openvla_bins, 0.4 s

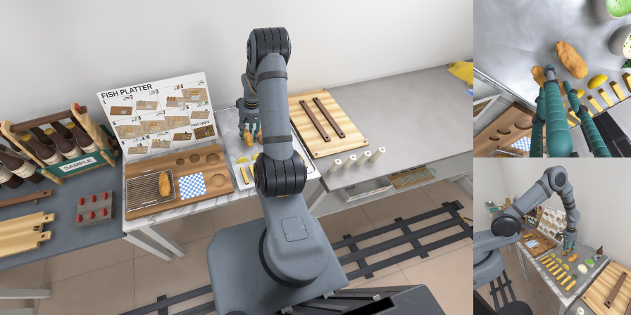R 58 -99 978, 0 55 84, 96 -25 16, 49. Base. Camera 803, 0 -55 -84

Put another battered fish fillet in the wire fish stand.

62 156 90 128 128 128 89 128 128 128
